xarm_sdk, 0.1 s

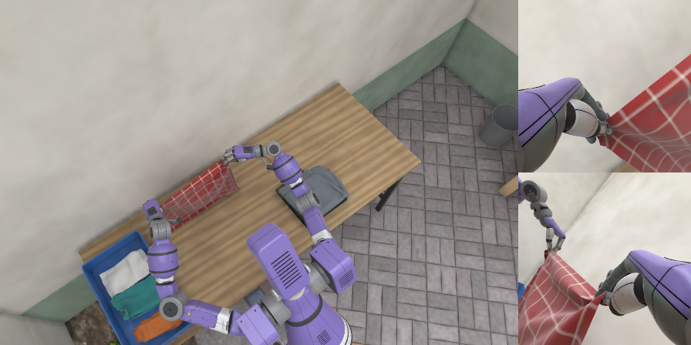R 701 -127 391, 39 67 -63, 31 55 78, 0, tips 14 58 117, 23 55 126, 5 59 128, -13 48 122. L 700 248 400, 34 0 -94, -94 11 -33, 0, tips 15 -47 124, 22 -54 127, 3 -45 125, -13 -47 122. Base. Camera -80 186 1983, 37 -22 -90, -60 -80 -5
right.set_servo_cartesian([700.9, -127.2, 390.5, 129.1, -0.1, 150.1])
right.set_gripper_position(0)
right.move_thumb(13.7, 58.0, 117.1)
right.move_index(23.2, 55.4, 125.7)
right.move_middle(5.4, 59.3, 128.0)
right.move_ring(-12.5, 48.4, 121.8)
left.set_servo_cartesian([700.4, 247.8, 400.4, -160.5, 2.4, -96.1])
left.set_gripper_position(0)
left.move_thumb(15.4, -47.1, 124.4)
left.move_index(22.2, -53.8, 126.7)
left.move_middle(3.2, -45.3, 124.9)
left.move_ring(-12.9, -47.1, 121.8)
base.move(0.0, 0.0, 0.0)

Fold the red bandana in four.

right.set_servo_cartesian([678.8, -127.2, 379.4, 129.4, -0.4, 150.1])
right.move_thumb(19.4, 76.8, 105.0)
right.move_index(19.5, 32.3, 113.6)
right.move_middle(4.6, 42.9, 119.1)
right.move_ring(-12.5, 49.2, 121.8)
left.set_servo_cartesian([678.0, 247.8, 388.2, -162.0, 2.2, -97.1])
left.move_thumb(21.1, -87.3, 101.0)
left.move_index(18.1, -24.0, 112.2)
left.move_middle(5.7, -34.9, 118.6)
left.move_ring(-12.9, -47.0, 121.8)
